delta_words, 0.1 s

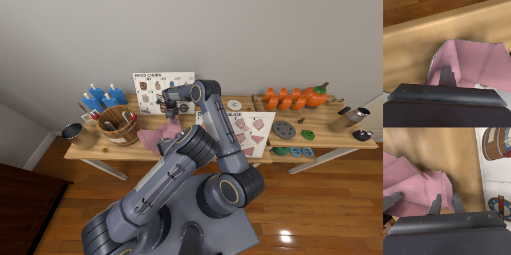R -130 723 545, -2 100 -8, 21 8 97, 27. L -160 761 377, -15 85 51, -92 -30 23, 0. Base. Camera 778, 0 83 56, 100 0 0

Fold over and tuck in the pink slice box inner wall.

R left 1 down 1 tipaway 0 close 19 L right 1 down 4 away 2 tipaway 0 B500500500
